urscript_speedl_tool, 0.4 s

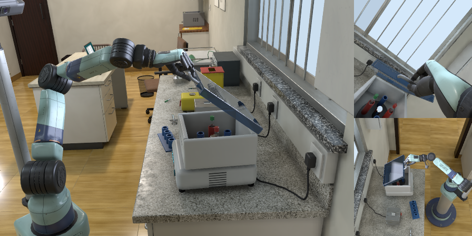R 33 285 1052, 62 78 5, 78 -62 6, 0, tips 15 37 124, 17 53 125, 7 44 64, -10 42 57, -22 41 52. Camera 666, -2 38 92, 100 5 0

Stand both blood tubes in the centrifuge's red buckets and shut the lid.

speedl(in_tool([0.000, -0.192, 0.080, -0.05, 0.00, 0.00]), a=5)
rq_move(255)
set_thumb([0.000, 0.003, -0.001])
set_index([0.001, -0.006, 0.000])
set_middle([0.000, -0.002, 0.007])
set_ring([0.000, 0.000, 0.008])
set_little([0.001, -0.002, 0.009])
